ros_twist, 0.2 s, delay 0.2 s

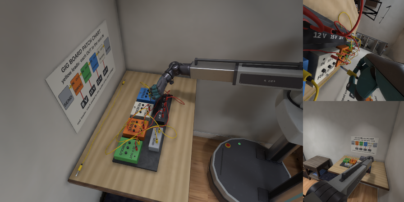R 837 126 172, 84 40 -38, -45 89 -4, 0, tips 20 36 104, 19 58 104, 7 32 70, -8 29 64, -17 31 56. Base. Camera 548 820 902, 25 -64 -72, -94 -35 -1

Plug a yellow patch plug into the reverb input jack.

twist: {linear: {x: -0.004, y: -0.002, z: -0.011}, angular: {x: 0.00, y: 0.00, z: 0.00}}
gripper: {position: 0.000}
thumb: {thumb_x: -0.003, thumb_y: -0.010, thumb_z: 0.005}
index: {index_x: -0.002, index_y: 0.007, index_z: 0.005}
middle: {middle_x: 0.000, middle_y: 0.000, middle_z: 0.000}
ring: {ring_x: 0.000, ring_y: 0.000, ring_z: 0.000}
little: {little_x: 0.000, little_y: 0.000, little_z: 0.000}
cmd_vel: {linear: {x: 0.000, y: 0.000}, angular: {z: 0.00}}
